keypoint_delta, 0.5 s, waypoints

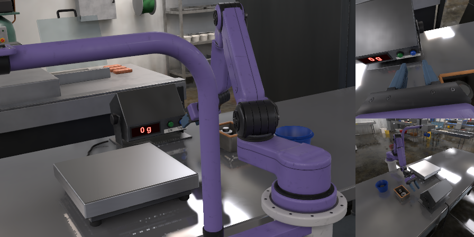R 19 441 1465, -39 56 73, 88 0 47, 40. Camera 521, -2 28 96, 100 6 0

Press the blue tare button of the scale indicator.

R522449458453503471547503523
